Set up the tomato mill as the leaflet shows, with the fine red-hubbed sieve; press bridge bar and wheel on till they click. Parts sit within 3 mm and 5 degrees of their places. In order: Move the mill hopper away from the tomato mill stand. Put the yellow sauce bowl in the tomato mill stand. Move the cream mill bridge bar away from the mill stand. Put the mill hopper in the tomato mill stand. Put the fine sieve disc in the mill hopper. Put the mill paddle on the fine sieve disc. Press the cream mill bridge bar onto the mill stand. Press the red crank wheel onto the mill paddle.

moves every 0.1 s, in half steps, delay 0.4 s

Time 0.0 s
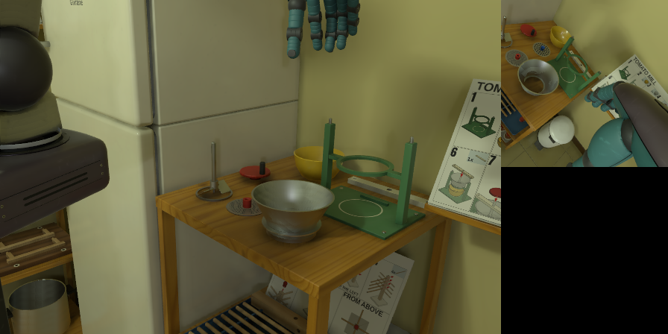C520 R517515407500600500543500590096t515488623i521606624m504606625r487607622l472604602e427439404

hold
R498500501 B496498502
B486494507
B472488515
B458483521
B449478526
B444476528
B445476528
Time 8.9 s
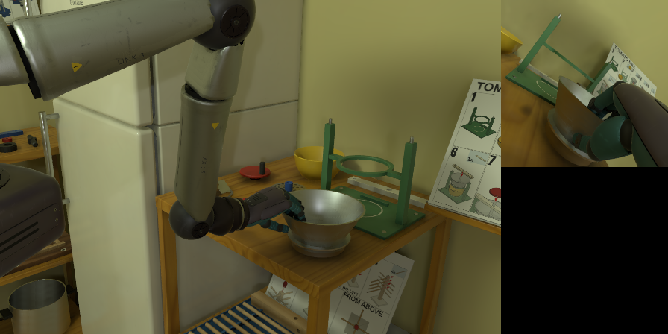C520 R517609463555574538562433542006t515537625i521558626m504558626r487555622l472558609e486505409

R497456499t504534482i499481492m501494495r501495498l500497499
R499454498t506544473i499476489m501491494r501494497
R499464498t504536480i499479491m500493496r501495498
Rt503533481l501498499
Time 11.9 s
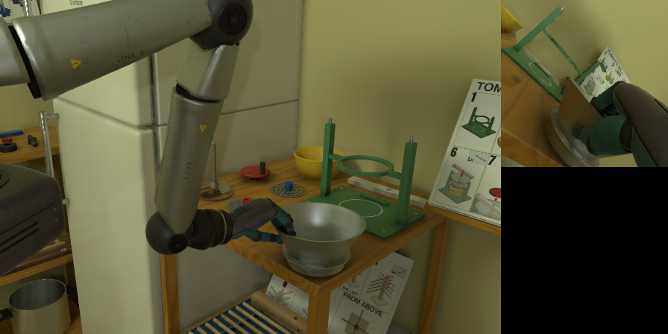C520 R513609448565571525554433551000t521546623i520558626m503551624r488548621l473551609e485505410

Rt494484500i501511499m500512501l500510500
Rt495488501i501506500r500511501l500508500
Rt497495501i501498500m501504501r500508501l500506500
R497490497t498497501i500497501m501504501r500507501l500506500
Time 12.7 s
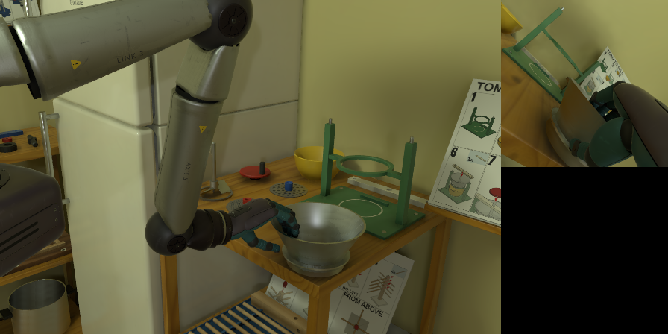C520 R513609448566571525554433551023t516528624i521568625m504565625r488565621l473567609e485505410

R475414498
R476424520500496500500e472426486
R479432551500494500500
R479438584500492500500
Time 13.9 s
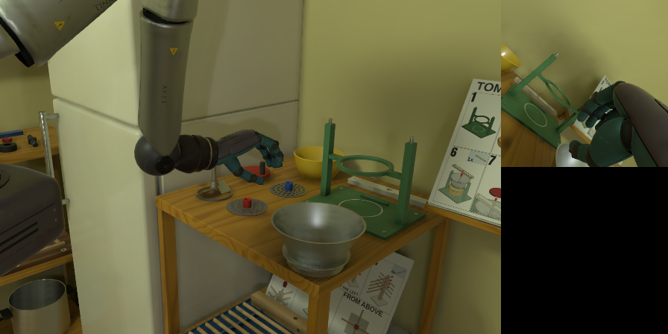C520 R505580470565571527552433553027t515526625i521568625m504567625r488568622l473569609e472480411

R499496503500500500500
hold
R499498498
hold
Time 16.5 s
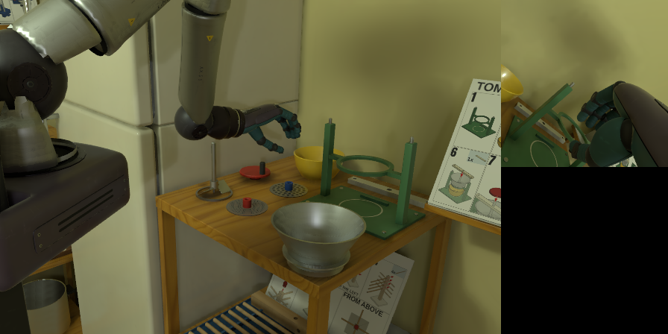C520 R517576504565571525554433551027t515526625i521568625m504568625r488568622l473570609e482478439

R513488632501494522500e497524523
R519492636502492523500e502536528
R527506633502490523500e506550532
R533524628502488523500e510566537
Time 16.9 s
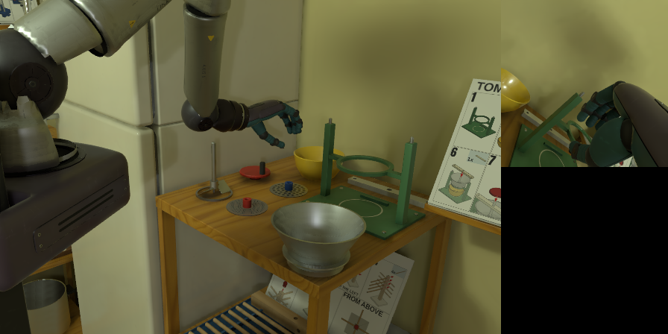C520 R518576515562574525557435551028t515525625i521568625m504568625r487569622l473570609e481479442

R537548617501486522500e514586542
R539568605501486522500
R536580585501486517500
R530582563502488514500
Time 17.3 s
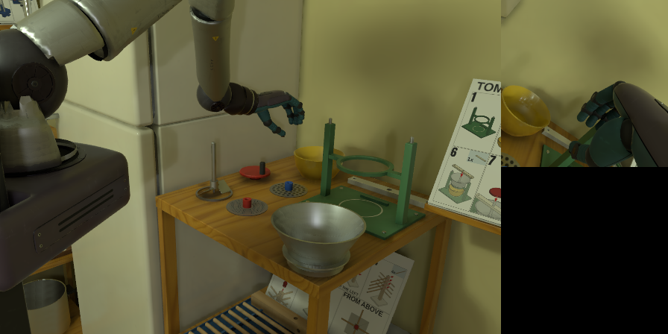C520 R521576536552581527562443553028t515525625i521568625m504568625r487569622l473570609e481484446

R522572539502490510500
R516556521
R509536509502496504500
hold
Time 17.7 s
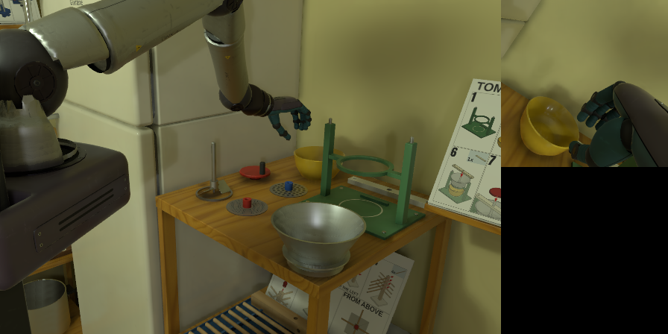C520 R527585555540587530565450558028t515525625i521568625m504568625r488569622l473570609e483498453

hold
hold
hold
R502508499
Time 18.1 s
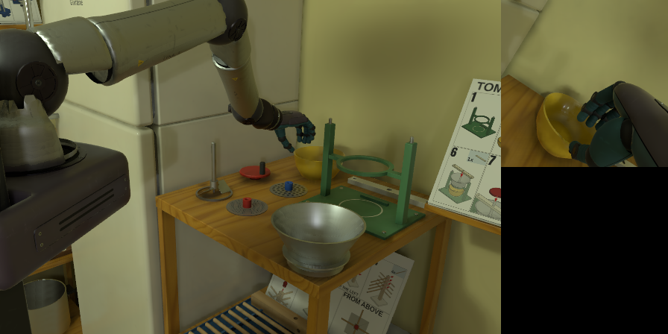C520 R530595560535588532565453560028t515525625i521568625m504568625r487569622l473570609e483508456

R504520500
R506538504
R510550507
R510552507
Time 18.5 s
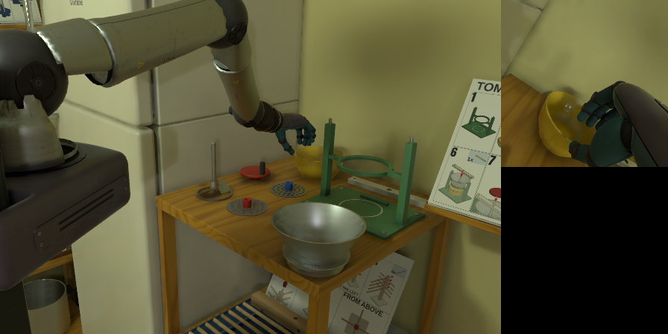C520 R530596560534588532565453560028t515525625i521568625m504568625r488569622l473570609e483509456

R510548507
R506538504
R505530502
R503518501
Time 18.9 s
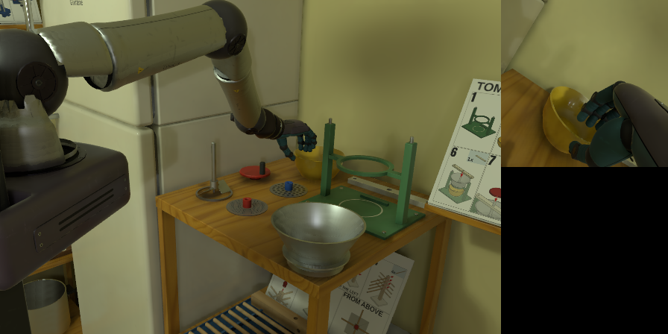C520 R531602561534588532565453560028t515525625i521568625m504568625r487569622l473570609e483514457

hold
hold
Rt500506500i500495500m500495500r500495500l499496500
hold
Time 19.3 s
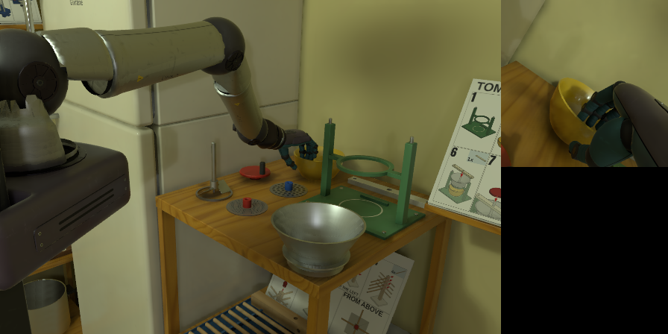C520 R532608562534588532565453560028t515525625i521568625m504568625r488569622l473570609e482521459

Rt500506500i500495500m500495500r500494500l500495500
Rt500505500i500495500m500495500r500494500l501500500
Rt500505500i500495500m500495500r500494500l500501500
Rt500505500i500495500m500495500r500494500
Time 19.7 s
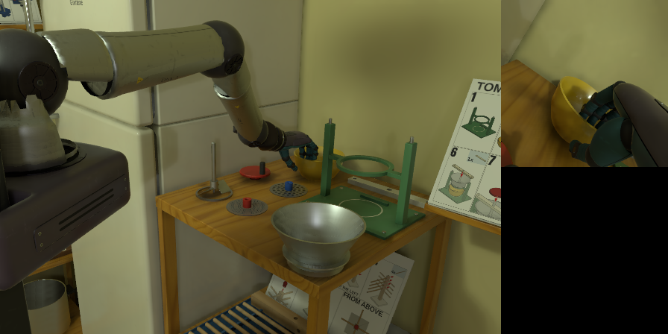C520 R532609563534588532565453560022t515528625i521565625m504566625r487566622l472568609e482522459

Rt499505500i500499500m500495500r500499500
Rt499505500m500495500r500500499
Rt500505500m500495500
Rt500501499i500497499m500499499r500499499
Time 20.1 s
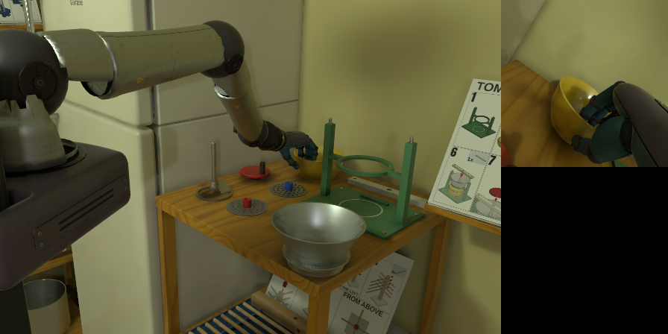C520 R532609563534588532564453560010t516535625i521560626m504559625r487559622l473568609e482522459

Rt501512495i499491497m500497498r500498499
R498488496t504528485i499483493m501492495r501496499l500499500
R499476498t506540475i499477489m501488494r501495498l500498500e504486494
R499464498i499477489m501488494r501494498e507480492
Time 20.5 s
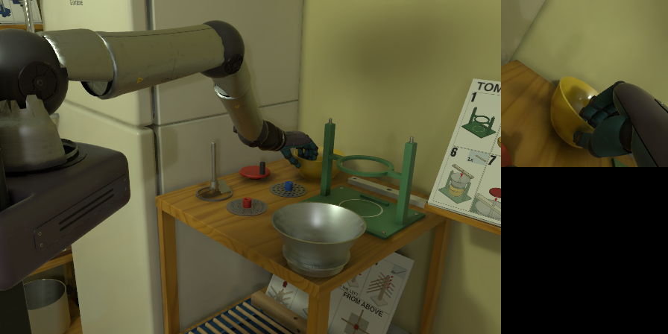C520 R532609563534588532564453560002t515540625i521560626m504555626r487559622l472568609e482522459

R499464498t505536477i499476489l500498500e504478494
R501472497i500475488l500498500e500484500
Rt504535478l500498500e501492497
R499490498l500498500
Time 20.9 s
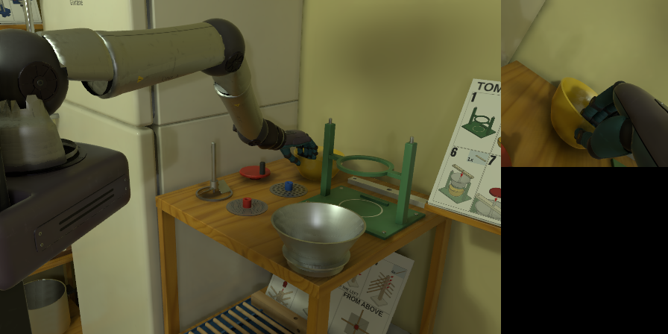C520 R532608563534588532564453560000t516544623i520558625m504554625r488558621l472567609e482521459

R498494496
Rr500495498l500498500
hold
R498494496501500497500
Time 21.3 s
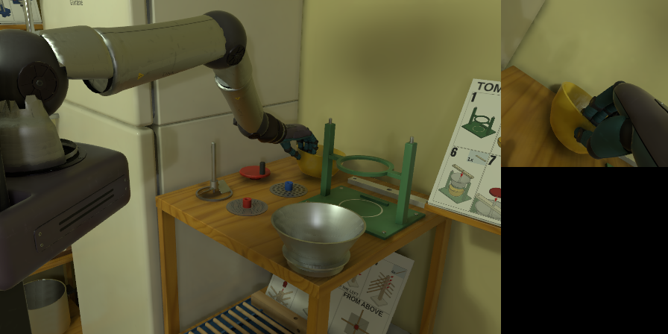C520 R532604563534588532565453560000t517544623i520559626m504554625r488557621l472565609e483518458

R489488490t503535478l501498500
R476478480500500496500
R455466463500502496500
R438456449502504495500
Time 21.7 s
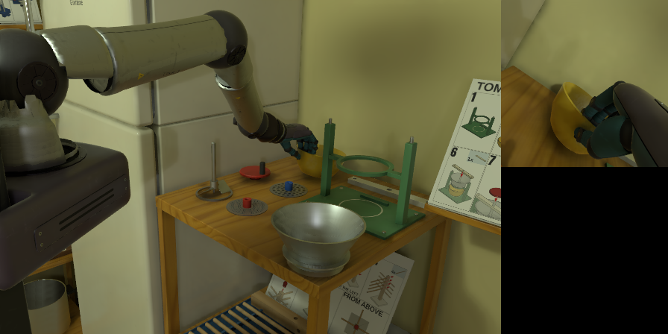C520 R532604562534588532565453560000t517544623i520559626m504553625r488556621l472563609e483518458

R419452431501506493500
R407450419503506492500
R400454409502508490500t502535479i499474487l500498499
R400460400502510490500e487428480
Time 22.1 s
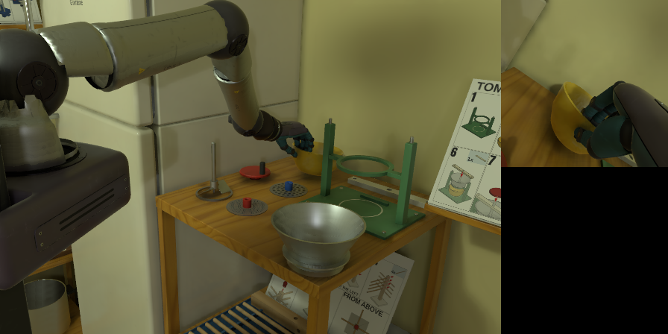C520 R528601559535588532564452560000t517544623i520559626m504553625r487556621l473562609e484514456

R411468389502512490500e489440481
R424478379502516490500e492452482
R447484368502518490500e496460482
R468490361502518490500e502468479
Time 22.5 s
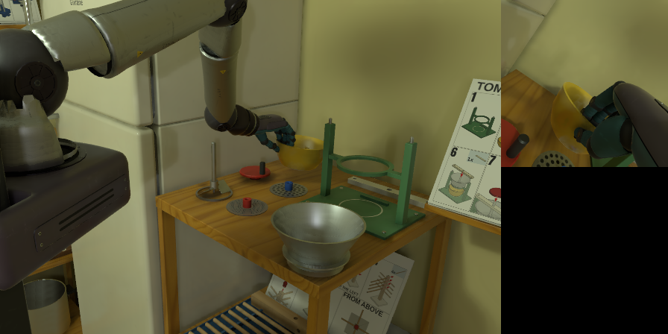C520 R514594547540586532564449557000t517544623i521558626m504553625r488556621l473562609e483500453

R487490359502518490500e508472474
R502488363500518491500t501535479m501490494
R508488380501518493500
R510492401499516494500
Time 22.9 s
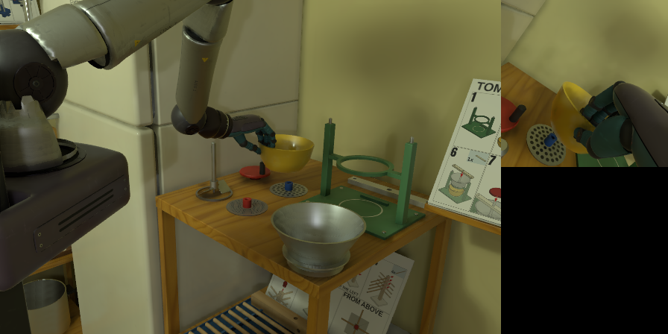C520 R503590529546584530566445551000t517544623i522558626m504553625r488556621l473562609e482491450

R515516432500510496500
R521542458
R535564476t500534479l500499500e526556508
R548572485e531564506
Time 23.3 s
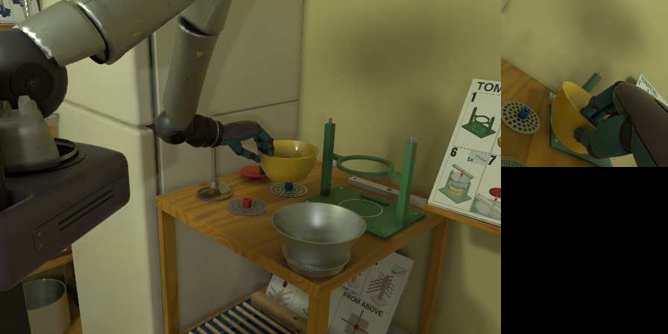C520 R503588508552581526569442544000t517544623i522558626m505553625r488556621l473562609e483486445

R565564488499498498500
R577550492
R588532496501496497500
R591518498501496497500
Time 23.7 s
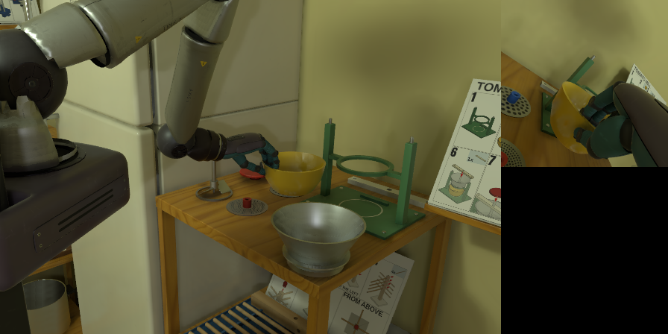C520 R507595501554581524569441542000t517543623i522558626m505553625r488556621l473563609e485489445

R592508500502494499500t499534480m499490495r501495498l500498500
R594506499e524508471
R592504500500494500500e525510469
R588506500
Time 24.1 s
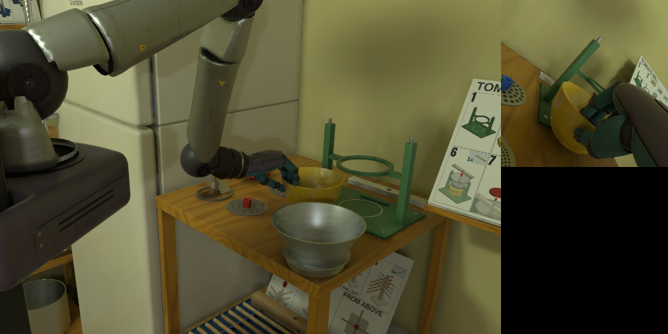C520 R519603501554581525568441543000t517543623i522558626m505553625r488556621l473563609e490497444

R568510500501496497500
R544516500t498526486i498480491m501493496r500496498
R521514497500498500500t499509497i499493498m500498499r500499500l500499500
Rt500499500i501501500m500501500r500501500l500501500
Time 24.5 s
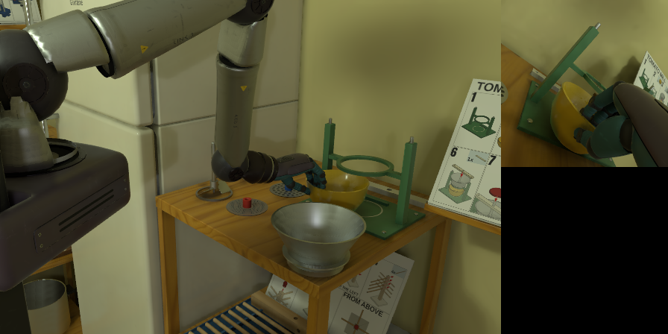C520 R534605501553581526568442545000t517543623i522558625m503553625r488556621l473562609e494498439

Rt500497500i501503500m500503500r500504500l500504500
Rt500496500i501504500m500505500r500505500l500504500
Rt499489501i500508500m500511500r500508500l500507500
Rt498488501i500506500m500508500r500505500l500502500
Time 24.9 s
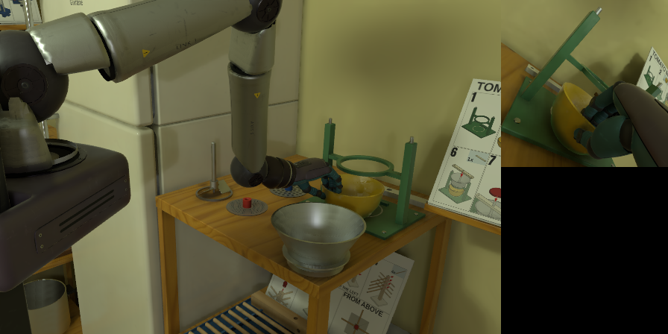C520 R541607501552581527567442546000t516542623i520559626m503553625r488556621l473562609e496501437

Rt499492500i500500499m501505500l499500500
Rt499498500m501501500
hold
R497496499502500499500i499499500
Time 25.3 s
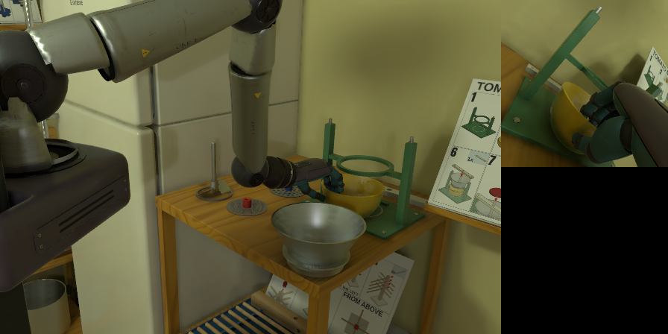C520 R542608501552581527567442546015t516534624i522566626m503562625r488563621l473569609e497501437

R497484493503500501500
R493472485505500502500r500501501
R486460473509500505500
R474460466508500507500
R465474465
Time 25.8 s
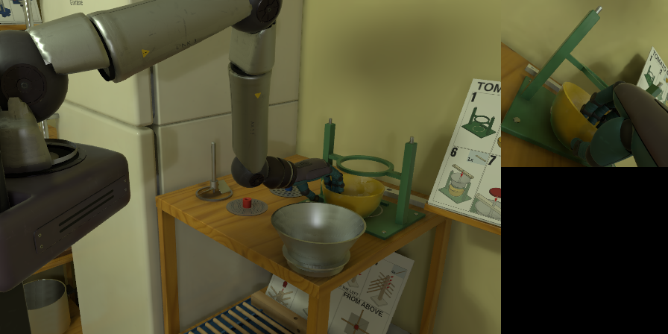C520 R541608501552581527567442546020t515530624i521565625m504565625r488564621l472567609e497501437

R459498468501500506500
R468520477
R480530485
R490526493499500503500
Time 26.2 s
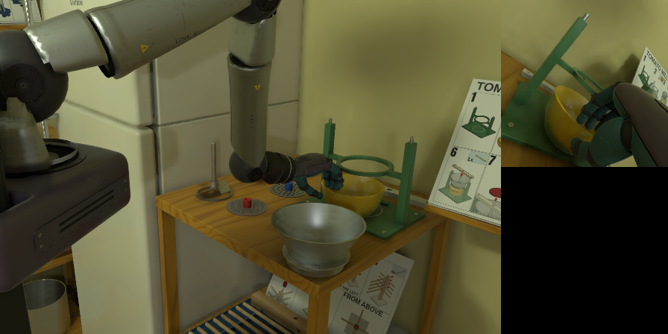C520 R540603498551581530568441544020t515530624i521564625m504565625r488565622l472567609e497496434

hold
hold
hold
hold
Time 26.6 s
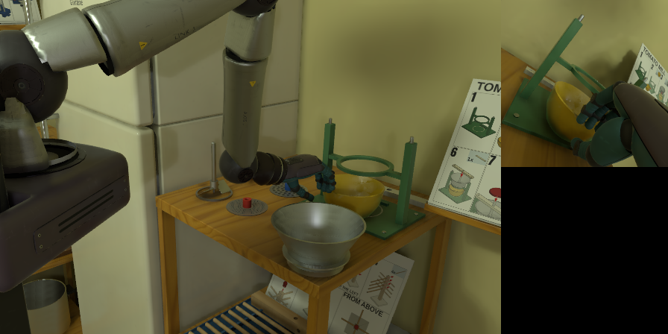C520 R535604494548582530570443544020t515530624i521564625m504565625r488565622l472567609e497495433

R507502497500496500500
R516504497500492500500
R525504502e511508486
R528502509
R529500516
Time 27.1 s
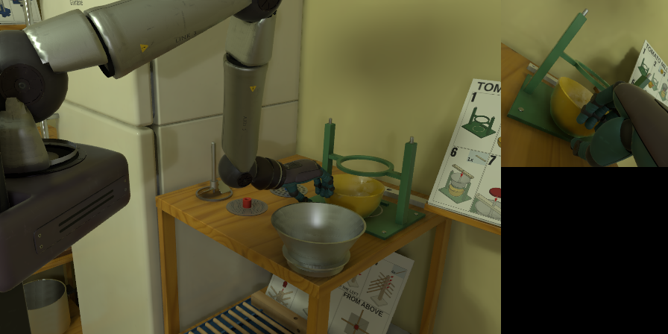C520 R534606494548583530570444544020t515530624i521564625m504565625r488565622l472567609e497497434

R531500519
R528498518
R525498517
R518498512m500500501
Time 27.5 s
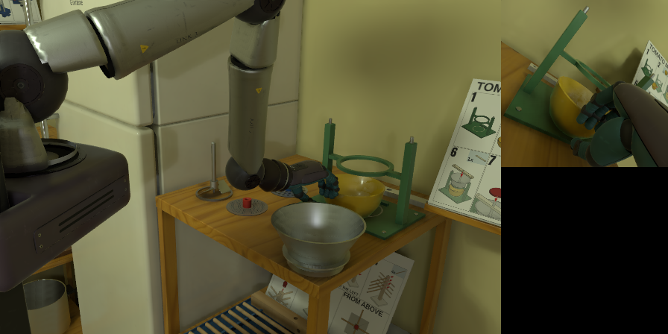C520 R537607495547583531569444546019t515530624i521564625m504564625r488565622l472567609e498497432

hold
R503498501
Rm500501500
hold
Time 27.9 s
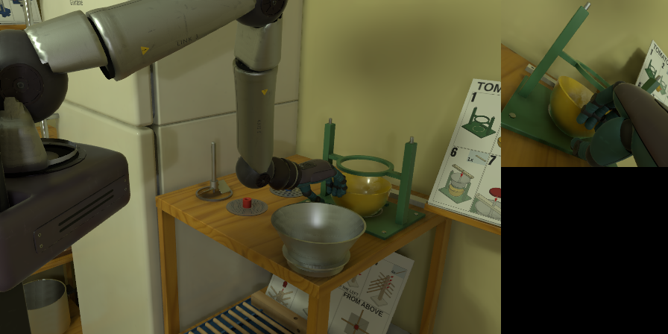C520 R542607498546583531568444547019t515530624i521564625m504564625r488565622l472567609e499499432

hold
R488492492
R477482484m500502500
R464464473m500501500
R457444462
R462420455m500499500
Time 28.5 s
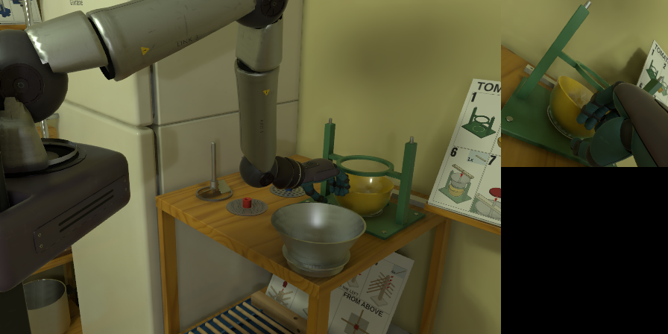C520 R543607499546583531568444547019t515530624i521564625m504564625r488565622l472567609e499499432

R477398453e473402451
R496382456
R508372459
R517368464
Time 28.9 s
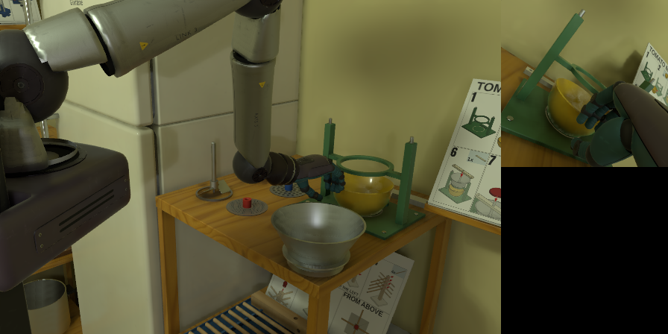C520 R539603495546583531569444546020t515530624i521564625m504565625r488565622l472567609e497494431

R518368468
R519376469
R516390473
R512414477
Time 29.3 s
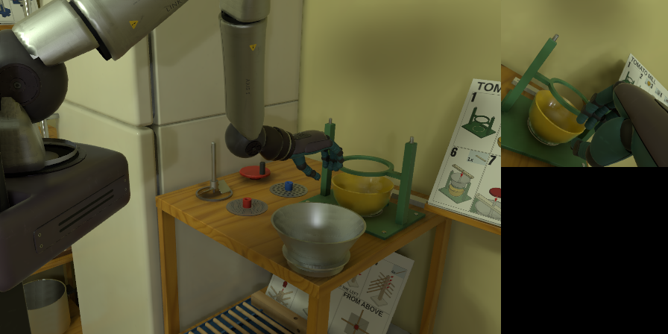C520 R537586489547583531568444546019t515530624i521564625m504564625r488565622l472567609e492478423

R508438483
R504462489
hold
hold
